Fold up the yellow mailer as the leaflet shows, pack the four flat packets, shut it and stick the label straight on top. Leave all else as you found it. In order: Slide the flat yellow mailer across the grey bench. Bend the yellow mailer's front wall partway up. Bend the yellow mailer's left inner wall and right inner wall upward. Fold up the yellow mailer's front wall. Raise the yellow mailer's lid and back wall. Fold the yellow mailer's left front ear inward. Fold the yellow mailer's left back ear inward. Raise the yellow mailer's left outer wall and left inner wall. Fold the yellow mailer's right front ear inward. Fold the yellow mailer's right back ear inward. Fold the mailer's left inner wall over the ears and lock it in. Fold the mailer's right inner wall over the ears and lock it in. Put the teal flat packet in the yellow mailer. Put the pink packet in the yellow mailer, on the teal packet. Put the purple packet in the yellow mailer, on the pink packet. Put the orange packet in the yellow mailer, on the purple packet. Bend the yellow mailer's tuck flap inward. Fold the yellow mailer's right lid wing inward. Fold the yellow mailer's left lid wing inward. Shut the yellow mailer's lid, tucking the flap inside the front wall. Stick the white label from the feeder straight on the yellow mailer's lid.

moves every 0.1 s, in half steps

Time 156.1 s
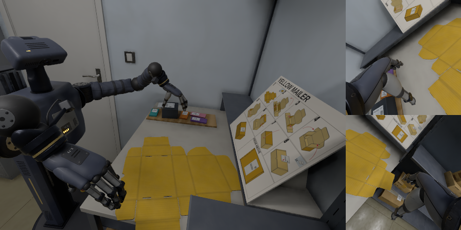C528 R455588312500600500600500491096t515488623i521606624m504606625r487607622l472604602e356548283 L501597448500600500400500509096t515512623i521394624m504394625r487393622l472396602e441587513

hold
R500496500 L500496500
R500488500e500490500 L500490500e500490500
R500478500e500478500 L500478500e500478500
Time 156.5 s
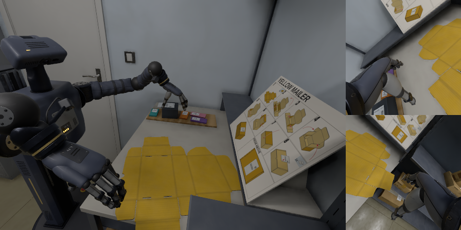C528 R455587312500600500600500491096t515488623i521606624m504606625r487607622l472604602e356547284 L501596448500600500400500509096t515512623i521394624m504394625r487393622l472396602e441586513

R500468500e500468500 L498468501e500468500
R498460501e500462500 L498460501e500462500
R498452501e498456501 L500452500e502456499
R500450500e500454503 L499450498e502454496
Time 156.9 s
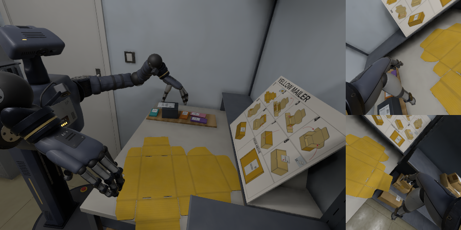C528 R455578312500600500600500491096t515488623i521606624m504606625r487607622l472604602e356539284 L501588448500600500400500509096t515512623i521394624m504394625r487393622l472396602e441578513

R500456500e500458500 L499454498e502458499
R500460500e500460500 L500460500e500458500
R500460500e500460500 L501460502e500460500
R500462500e500460500 L501462502e500460500
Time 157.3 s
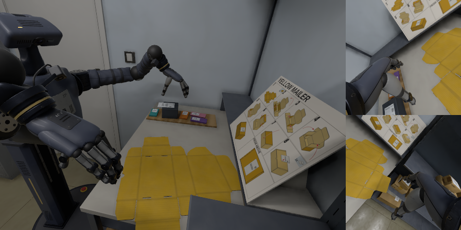C528 R455567312500600500600500491096t515488623i521606624m504606625r487607622l472604602e356530284 L501577448500600500400500509096t515512623i521394624m504394625r487393622l472396602e441568512

R500460500e500460500 L500460500e500460500
R500460500e500462500 L500462500e500460500
R500462500e500462500 L500462500e500462500
R500460500e500462500 L500460500e500462500
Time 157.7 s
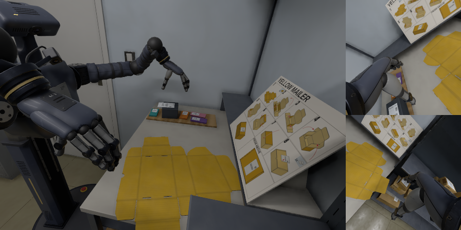C528 R455559312500600500600500491096t515488623i521606624m504606625r487607622l472604602e356521284 L501569448500600500400500509096t515512623i521394624m504394625r487393622l472396602e441560512

R500460500e500462500 L500460500e500462500
R498464501e500462500 L498462501e500462500
R498462501e500462500 L498462501e500462500
R500462500e500462500 L500464500e500462500
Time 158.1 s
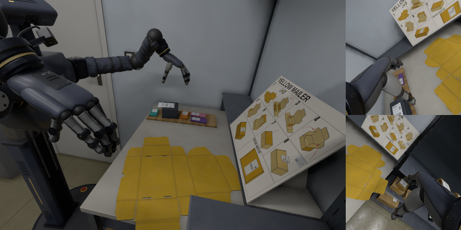C528 R455551312500600500600500491096t515488623i521606624m504606625r487607622l472604602e356513284 L501561448500600500400500509096t515512623i521394624m504394625r487393622l472396602e441551512

R500462500e500462500 L500462500e500462500
R500464500e500462500 L500462500e500462500
R500462500e500462500 L500462500e500462500
R500462500e500462500 L500462500e500462500
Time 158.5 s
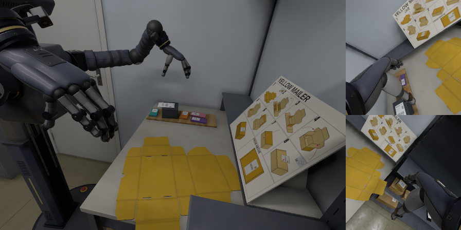C528 R455542312500600500600500491096t515488623i521606624m504606625r487607622l472604602e356505284 L501552448500600500400500509096t515512623i521394624m504394625r487393622l472396602e441543512

R500462500e500462500 L500462500e500462500
R500462500e500462500 L500464500e500462500
R500466500e500464497 L500468500e498466501
R500476500e499468496 L500476500e498470504
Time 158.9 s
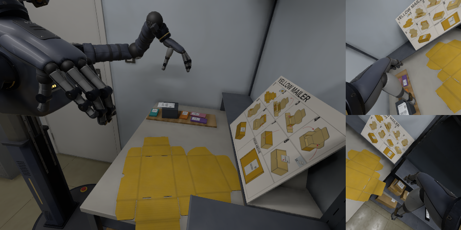C528 R455535312500600500600500491096t515488623i521606624m504606625r487607622l472604602e356496284 L501545448500600500400500509096t515512623i521394624m504394625r487393622l472396602e441535513

R500488500e500482497 L500486500
hold
hold
hold
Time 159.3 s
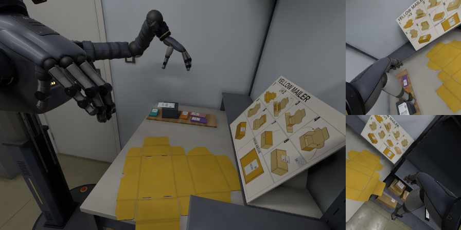C528 R455534312500600500600500491096t515488623i521606624m504606625r487607622l472604602e356494283 L501544448500600500400500509096t515512623i521394624m504394625r487393622l472396602e441533513

hold
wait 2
R498502497
R496510488501502502500
R495518479501504502500
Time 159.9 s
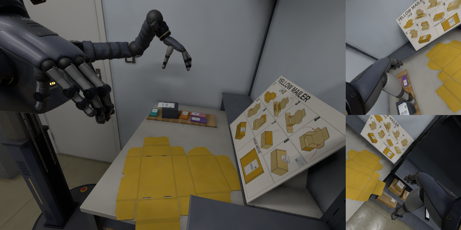C528 R454535311499600500600501490096t515488623i521606624m504606625r487607622l472604602e356495283 L501543448500600500400500509096t515512623i521394624m504394625r487393622l472396602e441533513

R493526470501506502500e496538481
R492534466502508503500e497552475
R492546462504508505500e498562474
R492556462504508505500e499570476
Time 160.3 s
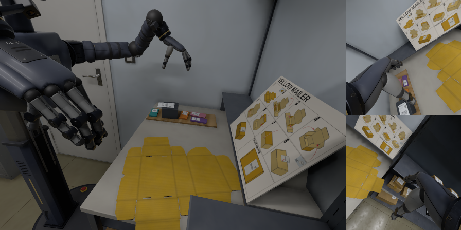C528 R453541305498600502599502486096t515488623i521606624m504606625r487607622l472604602e355506278 L501543448500600500400500509096t515512623i521394624m504394625r487393622l472396602e441533513

R492564466504508505500e501578477
R495572474505508506500e507586480
R499580481504506509500e517598483
R501588492504506509500e527604490
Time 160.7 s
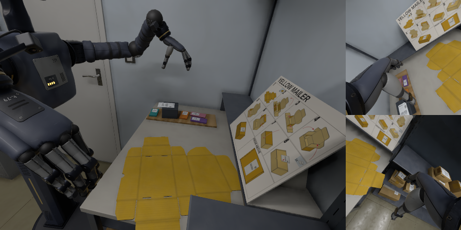C528 R452558298493600507598508480096t515488623i521606624m504606625r487607622l472604602e357526273 L501543448500600500400500509096t515512623i521394624m504394625r487393622l472396602e441533513

R506592505504504509500e526606495
R511590519503502510500e538606504
R518584534502498509500e548606514 L498498501
R522582551502496509500e554604523
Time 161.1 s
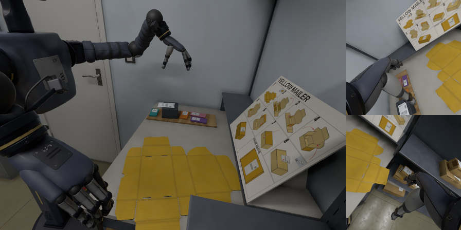C528 R454577302486599510596516479096t515488623i521606624m504606625r487607622l472604602e365549274 L501543448500600500400500509096t515512623i521394624m504394625r487393622l472396602e441533513

R526576565502496509500e561600532
R530564575499494506500e564594540
R530554582498492504500e563584545
R530542587497490502500e568574552
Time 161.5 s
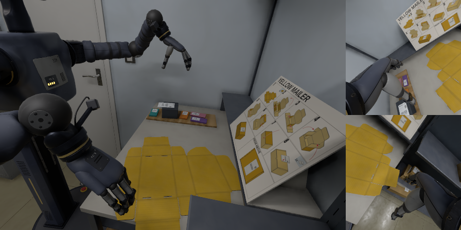C528 R460592317481598509596521483096t515488623i521606624m504606625r487607622l472604602e379569283 L501543448500600500400500509096t515512623i521394624m504394625r487393622l472396602e441533513

R529530590497490502500e569562556
R526520590497492500500e563552558
R524512587496492498500e557544557
R519506580496492498500e552534554
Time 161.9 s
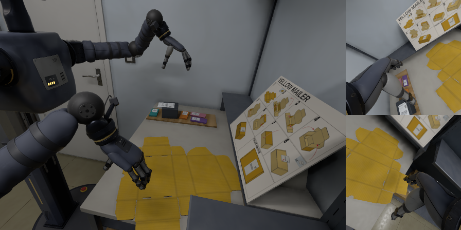C528 R465597334480598506597521488096t515488623i521606624m504606625r487607622l472604602e393581295 L501543448500600500400500509096t515512623i521394624m504394625r487393622l472396602e441533513

R515500571496492498500e546526548
R512496561498492497500e539520543
R510494550498494497500e532516536
R506496538498496497500e523510528
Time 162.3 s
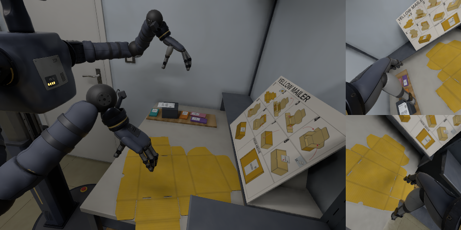C528 R469597350481598502598519494096t515488623i521606624m504606625r487607622l472604602e402586305 L501543448500600500400500509096t515512623i521394624m504394625r487393622l472396602e441533513

R503496525e513506518
R501498512
hold
hold
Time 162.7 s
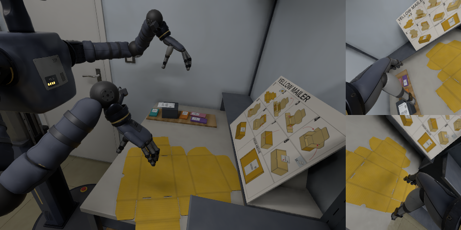C528 R469596354482598501598518495096t515488623i521606624m504606625r487607622l472604602e404587308 L501543448500600500400500509096t515512623i521394624m504394625r487393622l472396602e441533513

R516510495r500499500l500499500 L503528490501500502500r500501500l500501501
R534522492t500506502i500497501m500498500r500497500l500498501 L507556480500500503500t500494502i500503501m500502500r500504500l500502501
R547530490t500503501m500497500 L511578472499498506500t500497501m500503500r500503500
R555532487t500507502i500496501r500495500l500497502 L515590469499498506500t500492502i500504501r500504500l500503502
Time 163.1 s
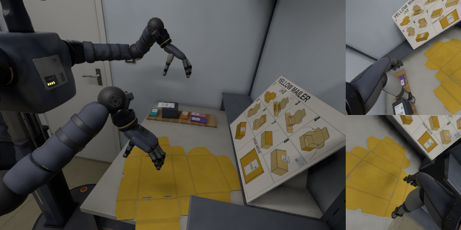C528 R474599352482598501598518495096t515491624i521604625m504605625r488604622l472603603e405587309 L501551445498600500400499509096t515509624i521396625m504395625r488396622l472397603e442537511

R561536485t500517503i500490502m500493500r500497500 L514602465502498506500t500498500i500503500m500503500r500503500l500500501
R565538484t500504500i500495500m500495500r500495500l500499501 L513610461502498506500t500495501i500503501r500505500l500504502
R569542482m500495500l500497501 L515616459500498507500t500485502i500508502m500505501e509546471
R571544482t500499500i500499500m500499500r500495500l500496502 L516620458500498507500t500497500i500505500m500505500r500505500l500504502e506546471
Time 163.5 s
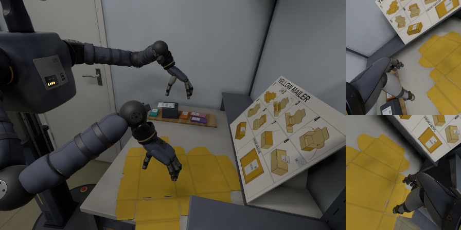C528 R488607349482598501598518495082t515501626i521596626m504599625r488599622l472600605e410586312 L504574437493600501401493507090t515504625i521400626m504398625r488401622l472402606e444548505

R571544482t500499499i500499500m500497500r500497500 L516620458499498506500i500501499m500505500e507548462
R571542482t500504500i500498500m500498500r500495500l500498501 L515618459499498506500t500504498i500499498m500504499r500505500l500501501
R567540483t500514500i500493500m500496500r500497500 L513614461499498506500t500500499i500502499m500505500r500503500
R564538485499498498500t500502499i500497499m500495500r500496500l500497501 L513606463501498504500t500498499i500504500m500505500r500504500l500503501
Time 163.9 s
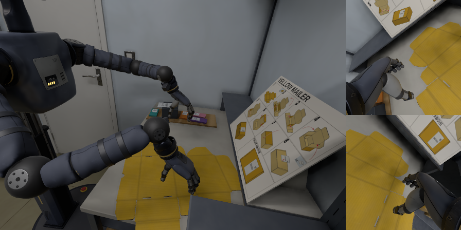C528 R505618345481598501598519495076t515504625i521593626m504596625r488593622l472595607e416584319 L508603427487599500401487506080t515500625i521405625m504405625r488407622l472406607e445558496

R558534487t500500499i500497499m500495500 L514596468501498504500t500498500i500502500m500501500
R551530488t500501500i500498500r500497500l500498501 L511584472501500504500t500488501i500507501m500503500r500503500l500502501
R540524490t500499500i500499500m500497500 L508568477500500503500t500496500i500502500m500501500e503524463
R530516493 L507550482t500489500i500506500m500504500e501514474
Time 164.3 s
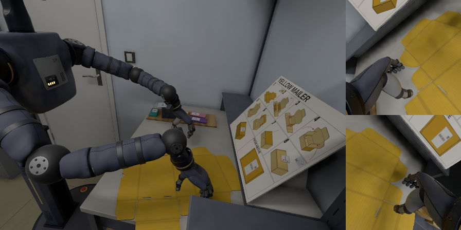C528 R516625342481598501598519496069t515506625i521589625m504590625r488590622l472592608e423580325 L511622421483599501402483505067t515492625i521411626m504409625r488410622l472408608e446566487

R516508498m500499500 L503528490500498500500t500500499i500501500m500502500
Rt500499500 Lt500504500i500499500
L498498501500500500500
hold
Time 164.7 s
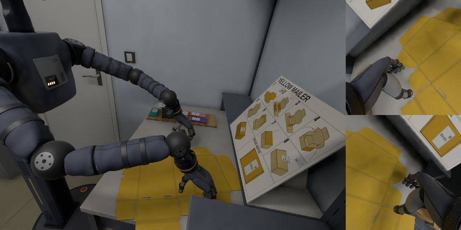C528 R518626342482598501598518495071t515504625i521590625m504589625r488590622l472592608e425579326 L511626420483599501402483504067t515493625i521411626m504411625r488410622l472408608e446567485

L500498500
hold
R499504498 L499504498t500501500
R496524498 L497524500
R496544498 L494544499
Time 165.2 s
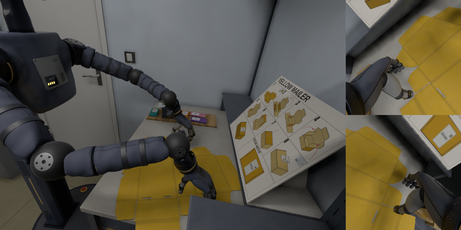C528 R518628342482598501598518495071t515504625i521590625m504589625r488590622l472592608e424579327 L511628420483598501402483505070t515496625i521411626m504411625r488410622l472408608e445568485

R494552499 L493550498
R496544501 L495546496
R494532502 L495532496
R492520506 L495520496
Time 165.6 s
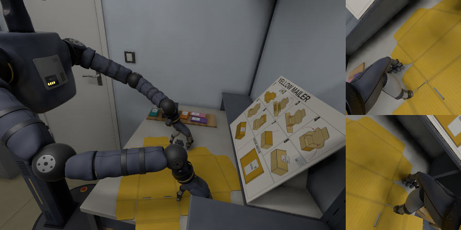C528 R517638342482598501598518496071t515504625i521590625m504589625r488590622l472592608e423582328 L510637419482598501402482505070t515496625i521411626m504411625r488410622l472408608e444572483

R491508514 L493508498
R488502521 L489502498
R482502526 L487500502
R477502529500502500500 L489500505
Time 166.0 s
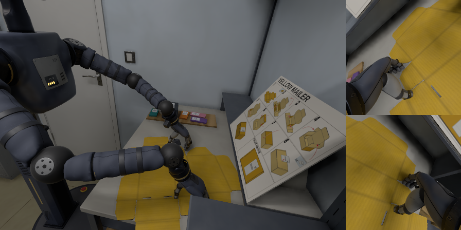C528 R514638346483598501598517495071t515504625i521590625m504590625r488590622l472592608e421585328 L507638419483599501402483505070t515496625i521411626m504411625r488410622l472408608e443573483

R470502530500504500500 L493500518500504500500
R462502533500506500500 L496500528500506500500
R456502535501508502500 L496500535500508500500
R454500536501508502500 L496498538500510500500
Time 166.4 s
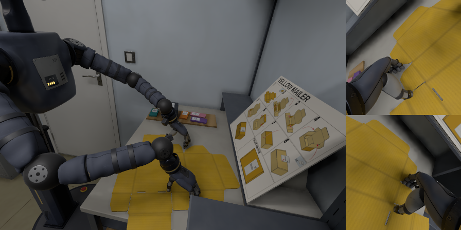C528 R508639352484599501598516492071t515504625i521590625m504590625r488590622l472592608e415590327 L506638423483599502402483508070t515496625i521411626m504411625r488410622l472408608e441573489

R453500534501508502500 L494498539500508500500e494490539
R456502535501508502500m500498500e476518495 L493500535498508501500
R456502535500508503500 L491500532498508501500
R454502536500508503500 L490500530500508500500
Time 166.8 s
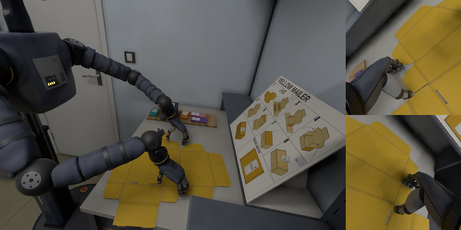C528 R497638360484599503597517485071t515504625i521590625m504590625r488590622l472592608e410595326 L505638432483599502403483515070t515496625i521411626m504411625r488410622l472408608e440571497

R455502533501506502500m500499501 L487500527500506500500
R457502526501504502500 L485500523500504500500
R460502517 L479500515
R463504510 L474500509
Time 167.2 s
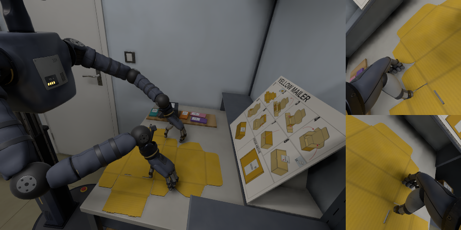C528 R488638366484599503597516482071t515504625i521590625m504589626r488590622l472592608e404599326 L501638437483599503403483518070t515496625i521411626m504411625r488410622l472408608e437571503

R466504505m501499500 L472500506
R471502504 L475498506
R483490500500502503500 L488488507500502500500
R494474495 L498474507
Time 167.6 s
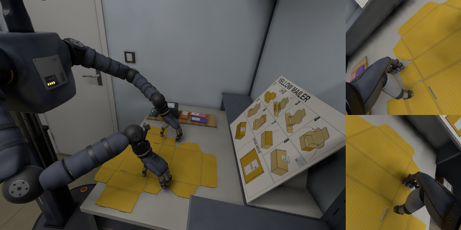C528 R482638367483599503597517481071t515504625i521590625m505589626r488590622l472592608e401600325 L496637438484599503403483519070t515496625i521410626m504411625r488410622l472408608e435571507

R502452493 L504452509
R505440494500496500500m499501500r500501500 L499438513500498497500t500502500i500499500m500498500r500498500l500499499
R508452504500484497500m499502500 L460452520496496478500
R509474516500470497500t500498500i500502501m500503500r500502500l500502499 L416476524492494456500t500504500i500496500m500496500r500496500l500496499e430508581
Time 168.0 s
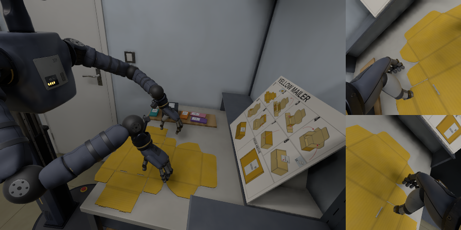C528 R484627366484599503598516486071t515504625i521590625m504589626r488590622l472592608e404597323 L494627441491600502402490518072t515497625i521410626m504409625r488409622l473410609e432568513

R512486531499454496500r500502500 L385480530493492446500i500497500e411514588
R518490541500440493500i500501500 L373472529491492444500e404516575
R525494551503428490500t500497500i500502500m500503500r500503500l500504498 L368474520491496447500t500502500i500498500m500498500r500498500l500498499e405522557
R531498566505414489500 L369486504493500453500e417530536
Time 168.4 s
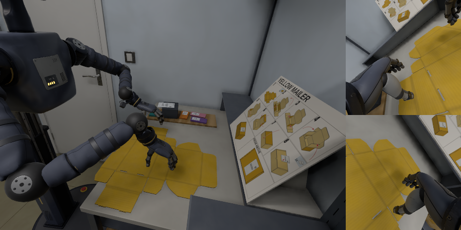C528 R488625375489599496595512528076t515502625i521592626m504592626r488593622l473591608e408594322 L470621447531595497406531512079t515500625i521406626m504406625r488406622l472405607e412571530

R535498581507406490500t500496500i500504500m500504500r500503500l499506498 L373500489493502460500t500502500i500498500m500497500r500498500l500498499e431542511
R534496590510408490500r500502500 L382508475494502465500m500498500l500499500e444556491
R527496587510418490500t500498500i500503500m500503500r500503500l499505498 L398510469496502471500t500502500i500498500m500498500r500498500l500499500
R517498574510434493500r500502500 L416510470496502478500l500499500
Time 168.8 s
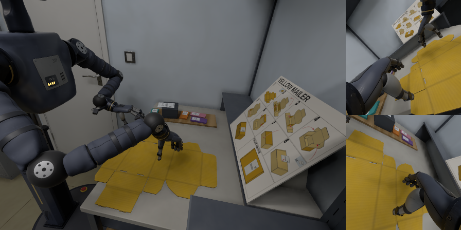C528 R495624393498600497557503582084t515498625i521596626m504596626r488596622l472596607e419588329 L446621442555583493418556511084t515503625i521404626m504404625r488404622l472403606e399582529

R508498551506454495500 L443510477497502485500
R503498525 L473506487
L492502496500500497500
R499500498501500502500
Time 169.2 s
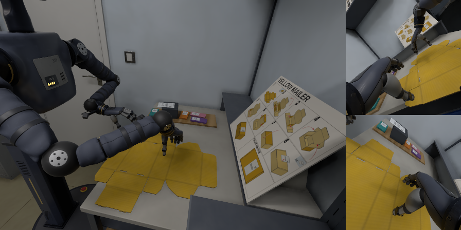C528 R496624400500600500539500592085t515497625i521597626m504597626r488597622l472597606e423585335 L438622439561579491422562511085t515504625i521403626m504403625r488403622l472403606e395587527

R499500498
R500500500500500500500
hold
B498500496
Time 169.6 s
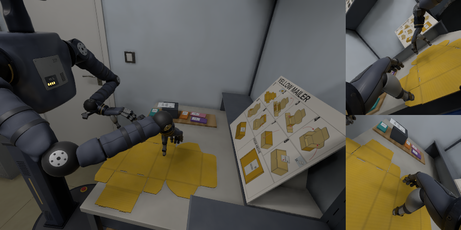C528 R496624399500600500539500592085t515497625i521597626m504597626r488597622l472597606e423585335 L438622439561579491422562511085t515504625i521403626m504403625r488403622l472403606e395587527

B490500483
B480501466
R494496495 L493498498 B475501457
L492496496 B479501464
